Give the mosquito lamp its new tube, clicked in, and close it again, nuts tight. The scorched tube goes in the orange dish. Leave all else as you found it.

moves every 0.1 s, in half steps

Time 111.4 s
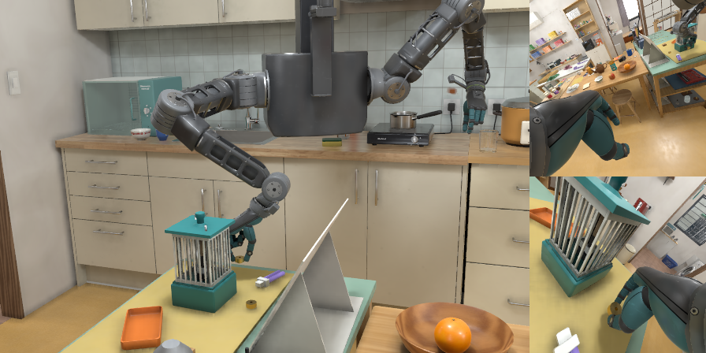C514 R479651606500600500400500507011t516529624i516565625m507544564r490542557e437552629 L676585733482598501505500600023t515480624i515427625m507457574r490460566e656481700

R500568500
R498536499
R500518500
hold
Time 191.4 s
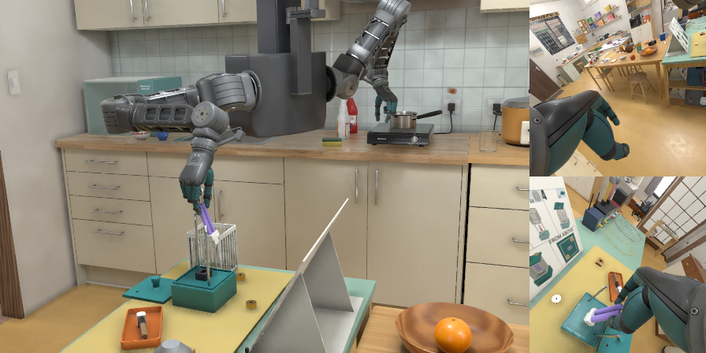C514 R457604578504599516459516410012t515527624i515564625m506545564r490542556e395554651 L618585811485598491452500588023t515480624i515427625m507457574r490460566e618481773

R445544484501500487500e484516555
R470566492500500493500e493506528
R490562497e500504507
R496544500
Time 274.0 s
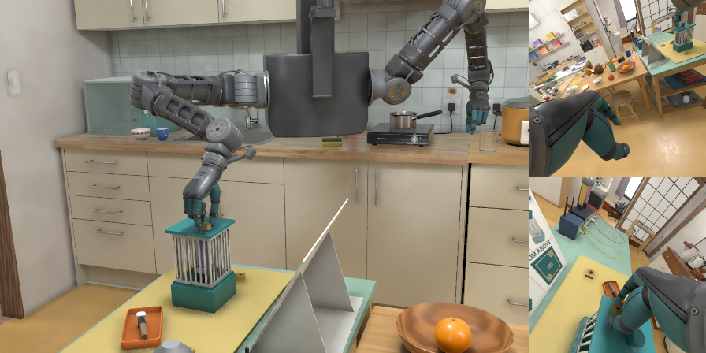C514 R463610565501600501432501427011t515529624i516566625m506543573r490540565e417536649 L678585729482598501508500600023t515480624i515427625m507457574r490460566e656481697

R500502504501624503500m500500497
R500502504501624503500i501488497m500500497r500500497e581498422
R500500504502626504500m500500497r500500497
R501500505502624504500m500500497
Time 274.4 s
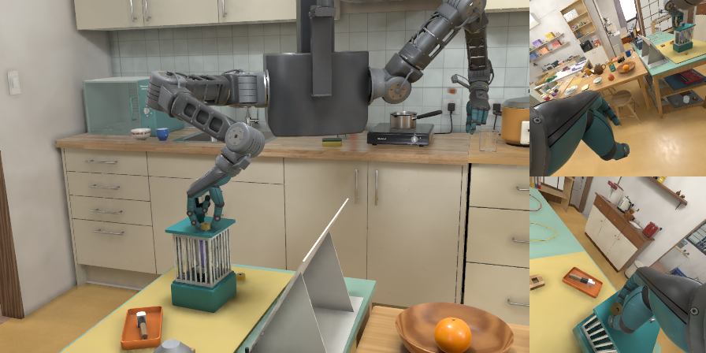C514 R462610565500600500400500507010t516529624i516565625m506543569r490540561e432537633 L678585729482598501508500600023t515480624i515427625m507457574r490460566e656481697

R503502506502624501500t500511497m500500497r500500497e573506451
R502502504502624501500e570496460
R503500502501624503500m500500497r500501497e564500466
R503500502501624503500
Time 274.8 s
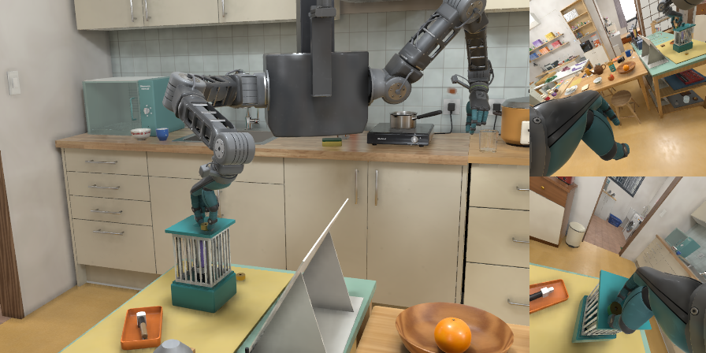C514 R462610566500600500442500582010t516529624i516564625m506544565r490541558e446538625 L677585729482598501508500600023t515480624i515427625m507457574r490460566e656481697

R503500502500624500500
R503502502500624500500m500501498r500501499
R503502499500622500500
R503502499500622500500
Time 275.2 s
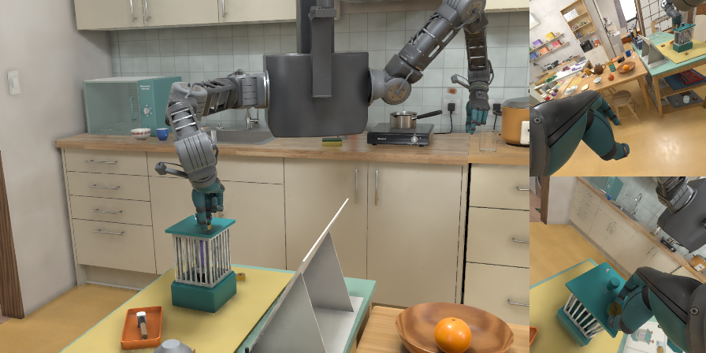C514 R463610565500600500526500596011t515528624i516563625m506544563r490542557e448544624 L677585729482598501508500600023t515480624i515427625m507457574r490460566e656481697

R502502501500624500500i501491497m500501499r500501499
R502500501500624500500
R502500501500624500500
R502500501500626500500
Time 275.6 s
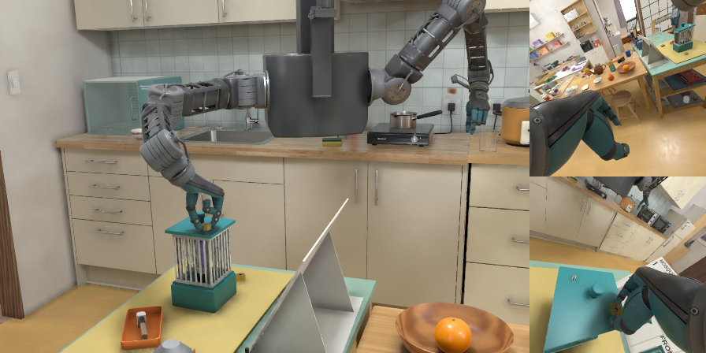C514 R463610565499600501591501541011t513528624i516563625m506545562r490543556e431545634 L677585729482598501508500600023t515480624i515427625m507457574r490460566e656481697

R502500501498626499500
R499500502498624499500t504513497
R499500502498610499500e433482586
R501500503497596501500
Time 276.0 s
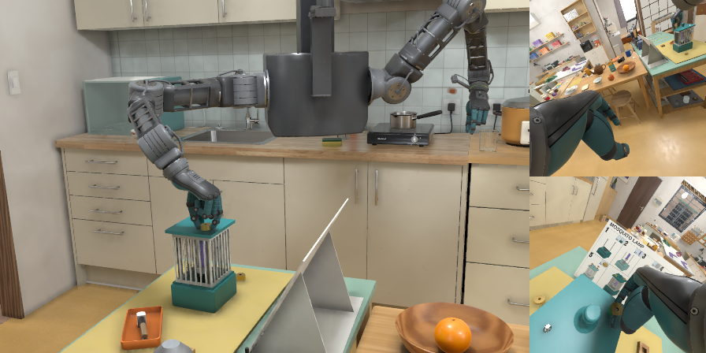C514 R462610565500600502592501460011t513529624i516564625m506545562r490543556e414543652 L677585729482598501508500600023t515480624i515427625m507457574r490460566e656481697

R502500501497582501500
R503500502496552500500
R503498502
Rt505511497
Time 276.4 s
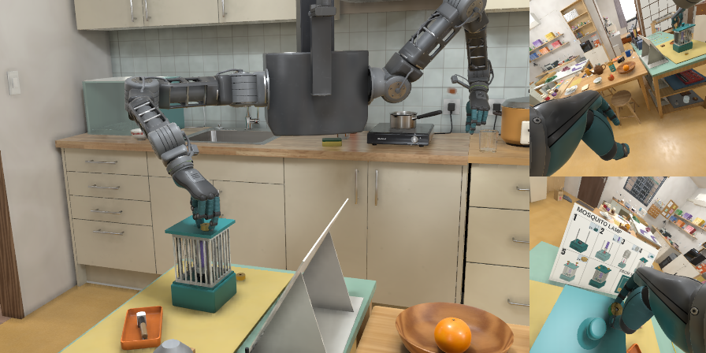C514 R462610565500600501575501434011t513529624i516564625m506545562r490543556e410541659 L677585729482598501508500600023t515480624i515427625m507457574r490460566e657480698

hold
Rt504508498i501493498
R503498499t501503499i500498499
R503496499t499499500i500501500
R501490498t499497500i500503500
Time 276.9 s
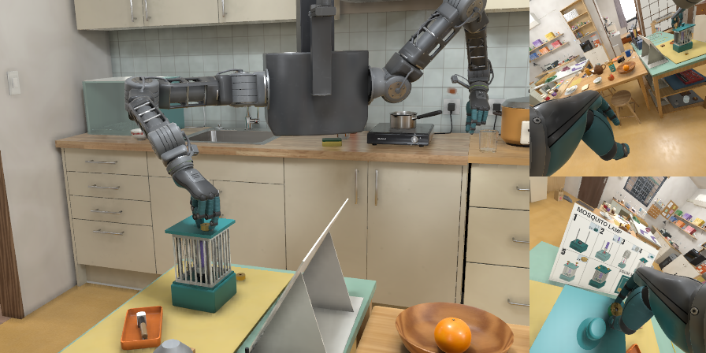C514 R463610565500600501575500434013t513528624i516565625m506545562r490543556e410541659 L677585729482598501508500600023t515480624i515427625m507457574r490460566e657480698

R501484498500494500500t500498500i500503500
R500484500500464500500i500502500
R500488500500432500500t500499500m500500501
R501492498500408500500t501498500i500501500m500499505r500498505
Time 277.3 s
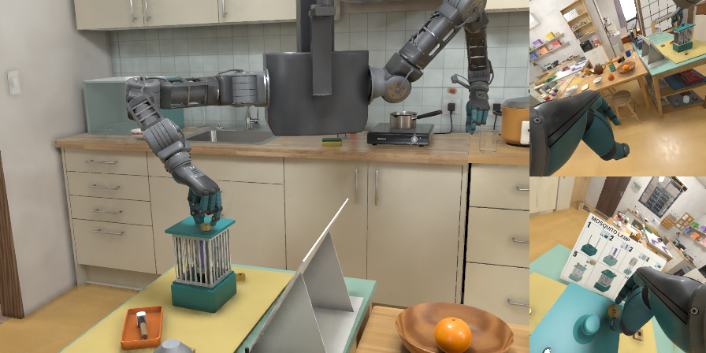C514 R462607565500600501589501454016t513526624i516568625m506545562r490543556e412541655 L677585729482598501508500600023t515480624i515427625m507457574r490460566e657480698

R501494498499394497500i500502501m500499506r500499505
R503496499499384497500t502498501m500500506r500499505
R503498499501382498500m500500506r500499505
R503500499500382500500m500500502r500499505
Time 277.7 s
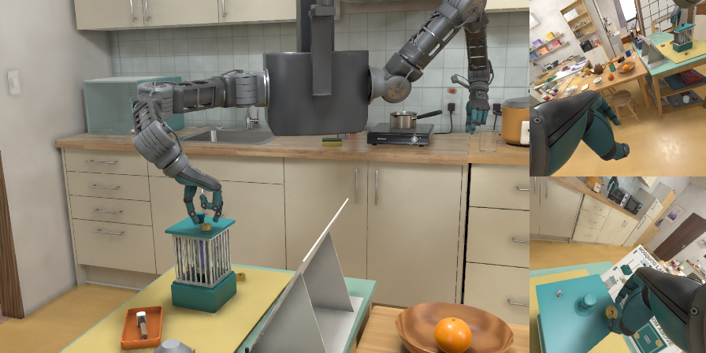C514 R463606565501600500595499530019t515523624i516570626m506544570r490541562e425544639 L677585729482598501508500600023t515480624i515427625m507457574r490460566e657480698

R500502500500382500500i499500500m500500502
R499502502499382502500m500500502
R500502500499382502500
R500500500499382502500
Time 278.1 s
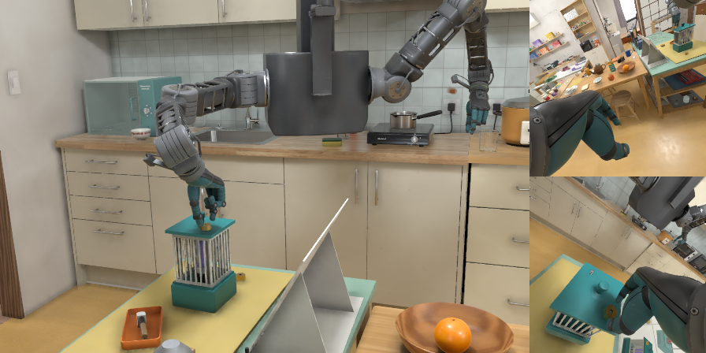C514 R463606565502600500542499591019t515523625i515570626m506544573r490541566e444545626 L677585729482598501508500600023t515480624i515427625m507457574r490460566e657480698

R498502499500382504500m500500501e545474478 Le498500499
R498500499498380503500
R497500498499380502500m500500501
R497502501499382502500e481464509
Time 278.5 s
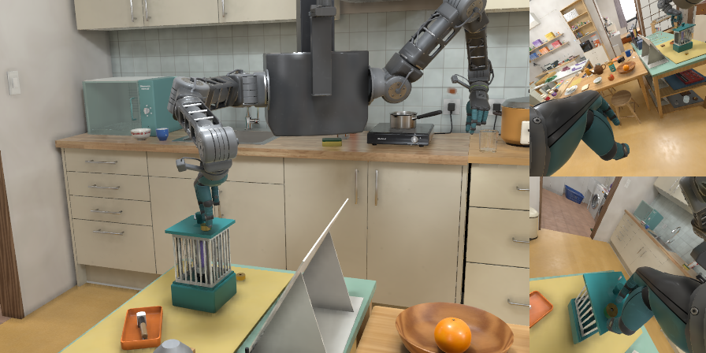C514 R463606565501600500459500591019t515523625i515570626m507544573r490541566e449540624 L678585729482598501508500600023t515480624i515427625m507457574r490460566e657480698

R497502501499384502500
R497500501500382500500
R498500499500382500500
R500500500500384500500e444466539
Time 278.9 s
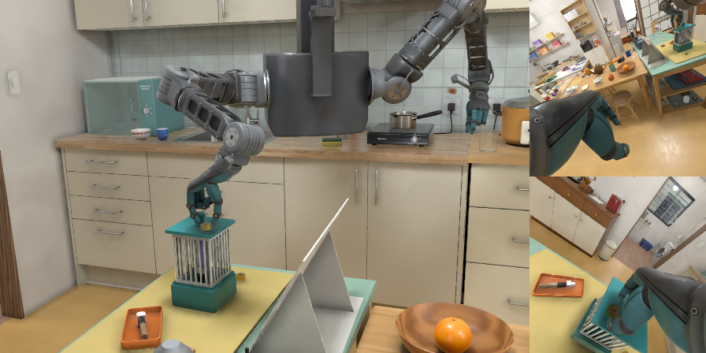C514 R462607565500600500405500530019t515523625i515570626m507544574r490541566e440532629 L678585729482598501508500600023t515480624i515427625m507457574r490460566e656481697

R500500500501384498500
R497502501501384498500
R499506502499384497500
R499510502499384497500e417522577
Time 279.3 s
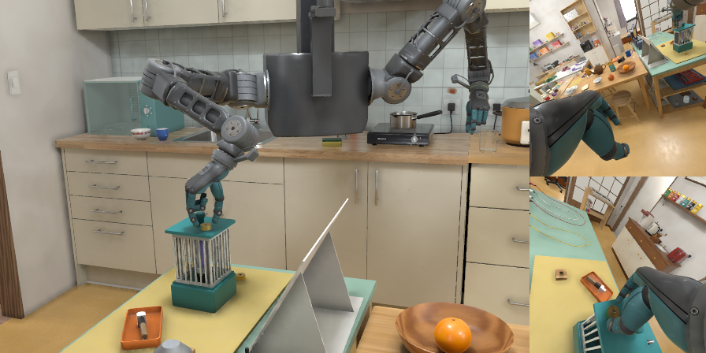C514 R463607565500600501413500450019t515523625i515570626m507544574r490541566e426529640 L677585729482598501508500600023t515480624i515427625m507457574r490460566e656481697

R500512500499382497500
R497510501498404499500
R498504499498448499500
hold
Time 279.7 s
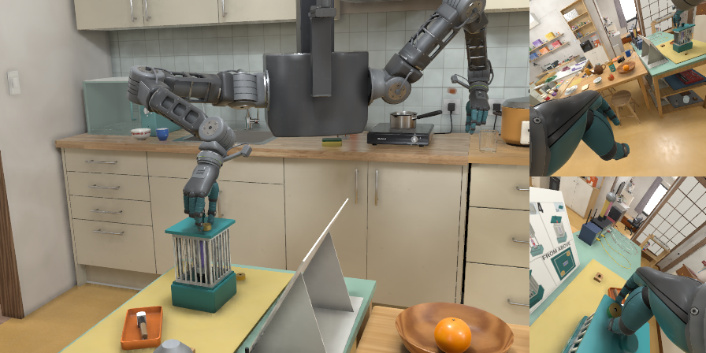C514 R463609565499600500461500408019t515523625i515570626m507544574r490541566e414533653 L677585729482598501508500600023t515480624i515427625m507457574r490460566e656481697

hold
hold
hold
R498504499t500506500i500494500
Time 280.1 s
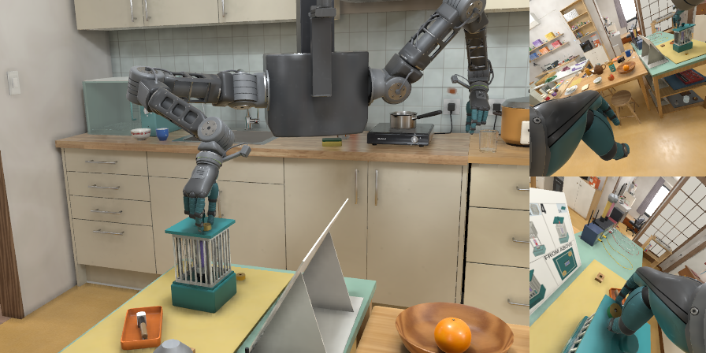C514 R463609565500600500461500408019t515523625i515570626m507544574r490541566e414533653 L677585729482598501508500600023t515480624i515427625m507457574r490460566e656481697

R501508498
R500506500t500506500i500494500
Rt500500499i501493500
R498500499t500506498i501494498
